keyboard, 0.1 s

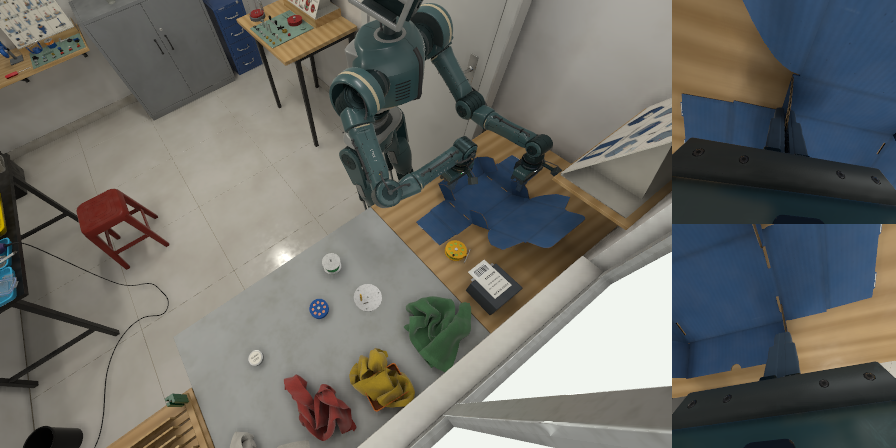R 334 1013 741, 0 100 1, -83 1 -56, 0. L 600 1053 744, 6 99 -8, -82 0 -57, 2. Base. Camera 1116, -9 86 51, 99 11 0

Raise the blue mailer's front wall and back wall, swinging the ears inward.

R> d4 f1 s7 L> a3 w4 k3 l2 x2
